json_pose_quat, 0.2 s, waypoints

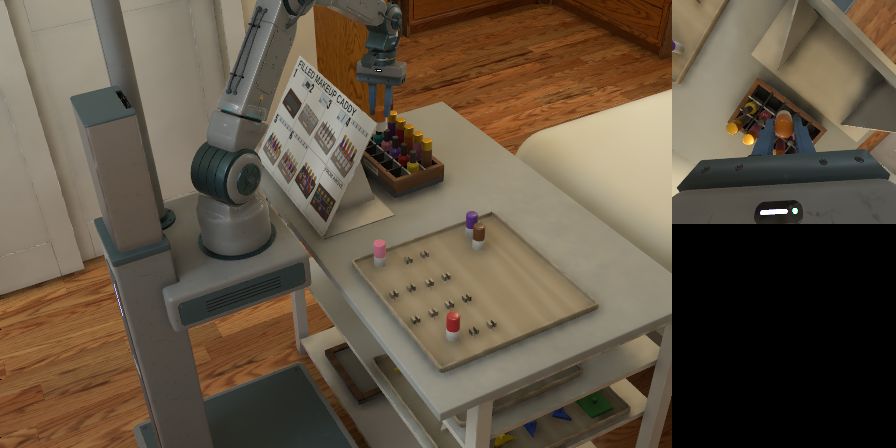R 524 242 196, -13 -12 -98, -69 72 0, 25. Camera -311 -1345 1161, 33 74 -59, 90 -44 -5
{"arm": {"position": [0.524, 0.242, 0.196], "rotation": [0.082, 0.372, -0.924, 0.031], "gripper": 0.025}}

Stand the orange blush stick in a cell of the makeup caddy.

{"arm": {"position": [0.526, 0.297, 0.173], "rotation": [0.076, 0.341, -0.936, 0.027], "gripper": 0.000}}
